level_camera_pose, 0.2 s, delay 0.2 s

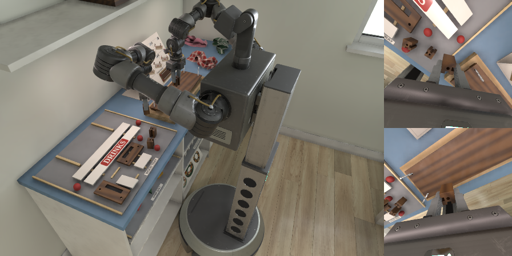R -66 756 1244, 0 100 0, 61 0 79, 29. L -209 789 1035, 1 100 0, -18 0 98, 29. Base. Camera 948, 2 67 74, 100 -3 0
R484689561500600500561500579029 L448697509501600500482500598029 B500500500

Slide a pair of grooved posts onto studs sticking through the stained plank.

R487689587500600500555500584000 L451692529500600500513500599001
